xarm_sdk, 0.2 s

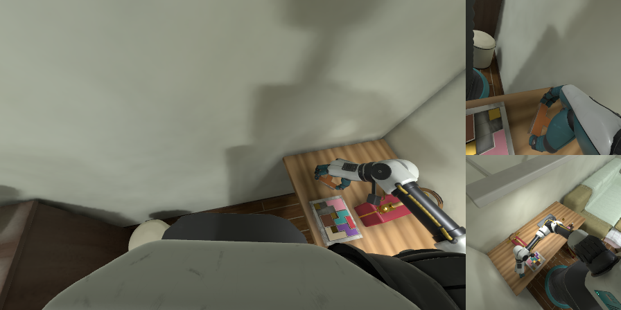R 328 -362 888, 0 0 -100, 57 82 0, 64, tips 15 7 124, 24 87 125, 7 87 125, -10 41 59, -21 40 53. Base. Camera 56 -4 1544, 50 2 -86, 3 -100 0
arm.set_servo_cartesian([327.9, -361.6, 887.6, -179.9, 0.3, 145.1])
arm.set_gripper_position(570)
arm.move_thumb(15.1, 7.4, 124.1)
arm.move_index(23.7, 86.5, 125.1)
arm.move_middle(6.7, 87.1, 124.8)
arm.move_ring(-9.5, 40.9, 59.4)
arm.move_little(-21.4, 40.3, 53.5)
base.move(0.0, 0.0, 0.0)

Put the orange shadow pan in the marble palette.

arm.set_servo_cartesian([291.3, -360.8, 887.3, -179.8, -0.1, 163.6])
arm.set_gripper_position(441)
arm.move_thumb(15.6, 14.4, 124.1)
arm.move_index(23.5, 82.5, 125.2)
arm.move_middle(6.5, 85.1, 125.3)
arm.move_ring(-9.6, 41.0, 59.3)
arm.move_little(-21.1, 40.3, 53.3)
base.move(-0.1, 0.2, 0.0)
